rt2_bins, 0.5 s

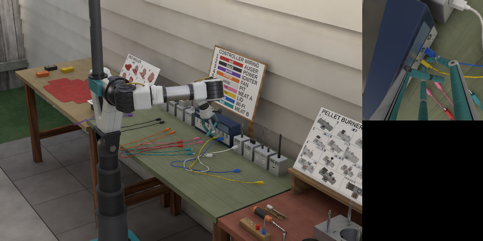R 632 -22 52, 42 2 -91, -91 -4 -42, 47, tips 0 54 154, 14 10 201, -15 12 201. Base. Camera -908 -2318 1330, 46 80 -40, 87 -50 0

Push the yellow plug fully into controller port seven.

0 112 127 125 128 128 132 182 128 128 128 129 125 128 127 127 127 128 128 128
